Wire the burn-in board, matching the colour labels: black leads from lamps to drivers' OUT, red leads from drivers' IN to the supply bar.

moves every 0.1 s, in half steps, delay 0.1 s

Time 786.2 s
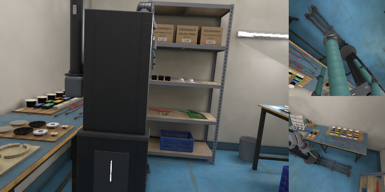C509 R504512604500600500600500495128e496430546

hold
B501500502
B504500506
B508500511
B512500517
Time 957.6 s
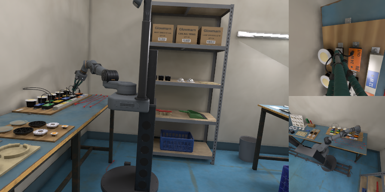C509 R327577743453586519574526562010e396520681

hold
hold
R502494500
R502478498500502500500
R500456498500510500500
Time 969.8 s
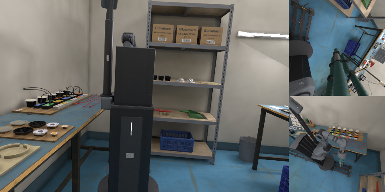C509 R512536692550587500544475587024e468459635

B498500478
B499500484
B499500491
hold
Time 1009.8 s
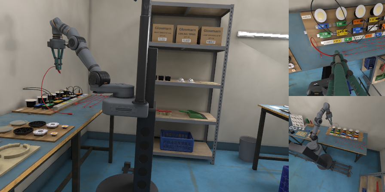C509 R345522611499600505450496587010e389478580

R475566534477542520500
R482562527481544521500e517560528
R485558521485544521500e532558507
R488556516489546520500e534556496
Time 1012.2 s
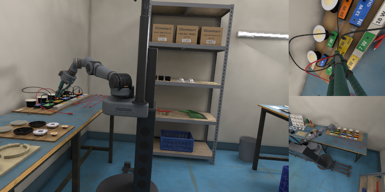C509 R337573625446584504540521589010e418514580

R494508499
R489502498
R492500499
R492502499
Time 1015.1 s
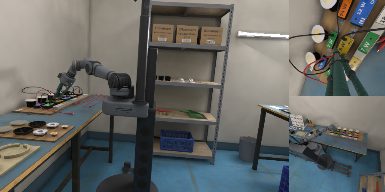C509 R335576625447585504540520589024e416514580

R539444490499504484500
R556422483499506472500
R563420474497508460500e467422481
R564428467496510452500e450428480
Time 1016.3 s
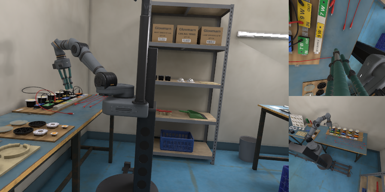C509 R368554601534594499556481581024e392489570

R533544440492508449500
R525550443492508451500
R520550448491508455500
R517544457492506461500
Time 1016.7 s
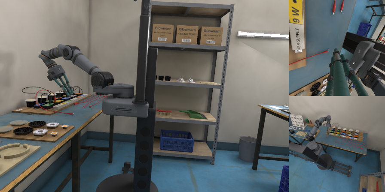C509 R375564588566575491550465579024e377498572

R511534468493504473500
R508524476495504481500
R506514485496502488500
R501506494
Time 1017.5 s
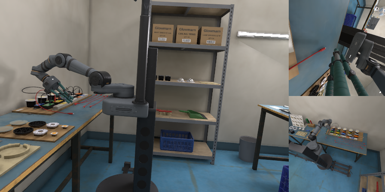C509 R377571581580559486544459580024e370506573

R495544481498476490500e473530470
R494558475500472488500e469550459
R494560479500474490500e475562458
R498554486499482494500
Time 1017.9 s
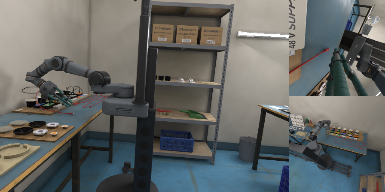C509 R376581577585552499527457586024e364516566

R499544492500492498500
R500530498
R500518498
R498510500
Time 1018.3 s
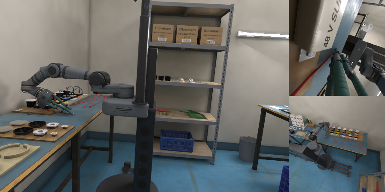C509 R376589576587550504521456588024e362522564

hold
hold
R498510500498498502490
R498508500498498502490
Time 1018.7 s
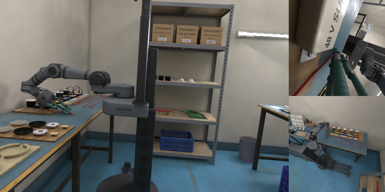C509 R376589576587550504521456588024e362523564

R498508500500500502490
R500508500500500502490
R500506502500500500484
R499504504500500500500
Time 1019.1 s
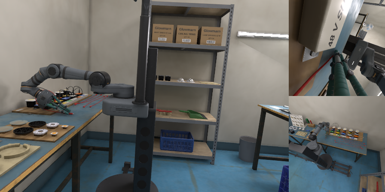C509 R376590575586550505520457588012e362523563

hold
hold
R501502504
hold
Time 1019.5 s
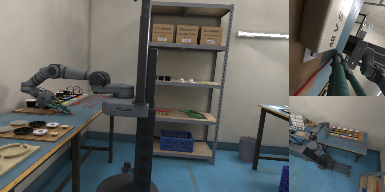C509 R376590575587550504521457588010e362523564

R499488506501500504500
R500464510500500512500
R499432518498500523500
R499406529498498535500
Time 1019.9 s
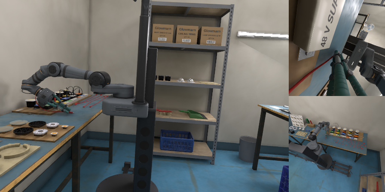C509 R376585577583556504524459588010e367512563

R497402541497498545500
R496412549498498549500e599398498
R493426556496498551500
R489438557496498551500
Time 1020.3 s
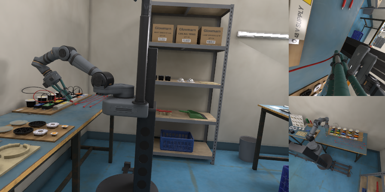C509 R375565586557582503535472589010e388489563

R485448559496498549500
R480456564496498551500
R475468567497498553500
R469478570497498553500
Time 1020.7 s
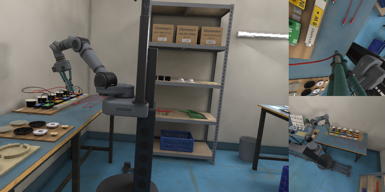C509 R371554600522598501541490590010e406478567

R463492569497498553500
R456506568497498553500
R454526564495498554500e547522537
R453550556495498554500
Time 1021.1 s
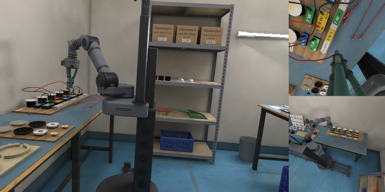C509 R363553615482598497540510591010e416479574

R457566546496498547500
R469574531498500535500e518530534
R479570518500500522500e504520526
R487556508498500512500e497514519
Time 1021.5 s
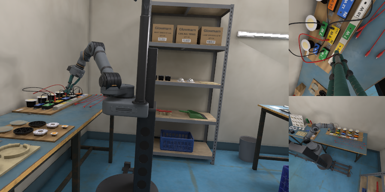C509 R355567624453588494534524591010e421486582

R494534501499500506500e494508513
R498516498
hold
hold
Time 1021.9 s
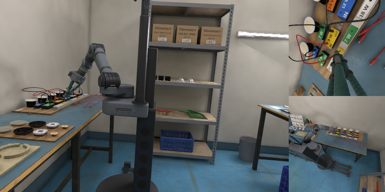C509 R354573625449586494533526591010e420487583

hold
hold
hold
R504506497496500501500
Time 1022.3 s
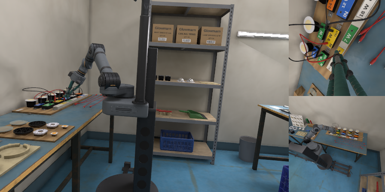C509 R354573625449586494533526591010e420487583

R508510497494500501500
R504512499e495498509
R496510503e489496508
R492510503
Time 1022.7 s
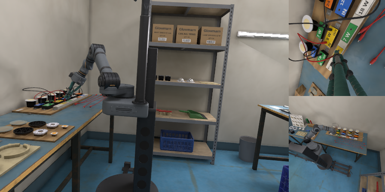C509 R354575624449585492533528590010e419487585

R494510503
R498508502
R500510500
hold
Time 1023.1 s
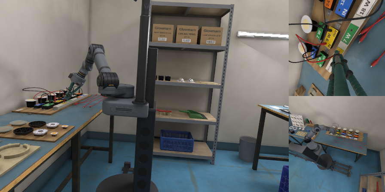C509 R354576625448585492532528590010e419488586

hold
R502524498
R502538498
R500538498
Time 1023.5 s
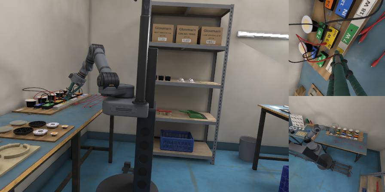C509 R354577625448585492532528590010e419488586

hold
R498514498
R498500498
R498498498
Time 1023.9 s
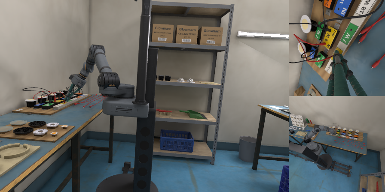C509 R354578625448585492532528590010e419488586

hold
hold
R498498498500500502514
hold
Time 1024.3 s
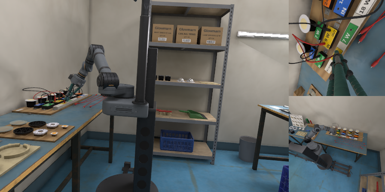C509 R354578625449586492533528590010e419488586

hold
hold
hold
hold
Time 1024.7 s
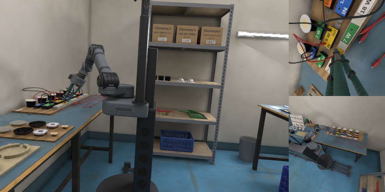C509 R353578624448585492532528590024e419488585

R509488503499502496500
R521468503501506494500
R533446503500516486500
R541430501500526476500
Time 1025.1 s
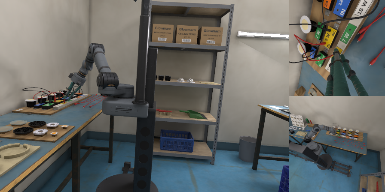C509 R357573625451587494537527589024e420483582

R539432502499532468500
R531446501496536466500
R525456502494536464500
R524462500492536465500
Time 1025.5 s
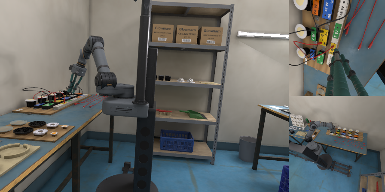C509 R364560625472596502562517576024e417475576

R525466502492538465500
R527472502488538465500
R529478503485536468500
R532484507483538468500
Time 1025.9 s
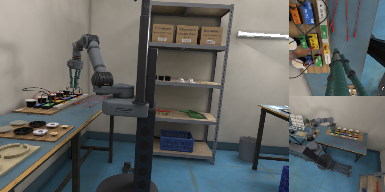C509 R370552625497600499583503555024e408475582

R534492507481538471500
R535500506479536471500
R536508508475536474500
R534514511474538476500
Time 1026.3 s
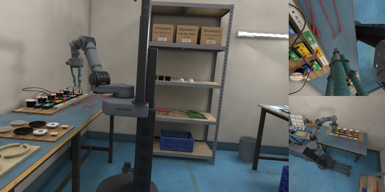C509 R378551627517597483595489530024e401478596

R533518513474536478500
R530520511472536478500
R526524510471536483500
R522530513471536484500
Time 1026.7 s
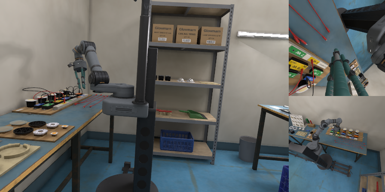C509 R384554629524589461597478509024e399483609

R518534511469536487500
R516538512468538489500
R514538512466538491500
R514538512466536493500
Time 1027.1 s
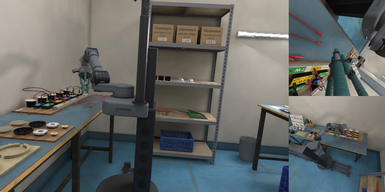C509 R388562632517572432593465486024e402496633

R512536512471534495500
R510532511475530498500
R507524507482522501500
R507516505488516500500e523514529
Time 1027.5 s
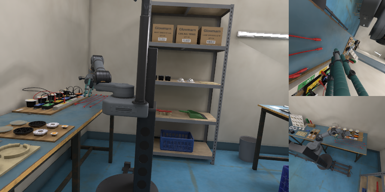C509 R391570634500554416587458473024e409507646

R505510503492510501500
hold
hold
hold
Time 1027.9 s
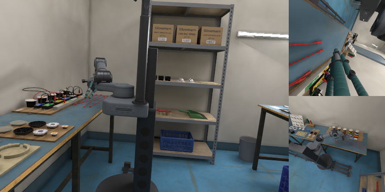C509 R392572635494549413585457470024e411508649

R488522502502496500500
R477546506500492498500
R473560507500492498500
R477560506502494500500
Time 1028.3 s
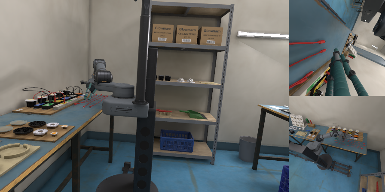C509 R389576635498550413586456473024e408512650

R486550502
R492538501
R496526503500500502500
R498518502
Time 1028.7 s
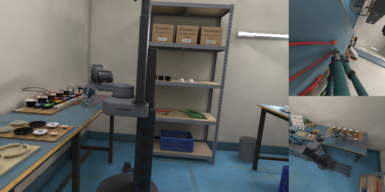C509 R386587636500550413586456475024e405522652

hold
hold
R500508500502500500490
R500510500502500500490
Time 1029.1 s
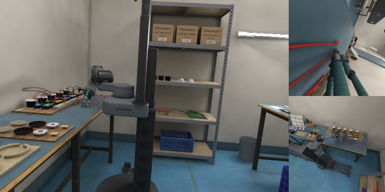C509 R385589636500549413587457475024e405524653

R500510500502500500490
R500508500502500500490
R500504500502500500486
R501502496
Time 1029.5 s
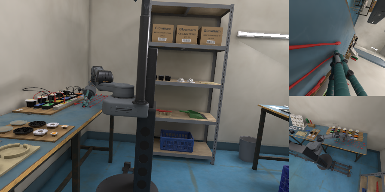C509 R385590636500550413587456475012e405525653

R504486477504498499500
R504468451506498501500
R503454418510498500500
R509450393512494498500e493422384
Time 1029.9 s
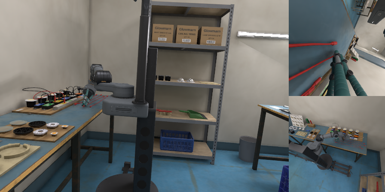C509 R386585629500553415587458473010e404514641

R510456379510492498500
R509466373510492498500
R509474373510492498500
R508476373510490500500
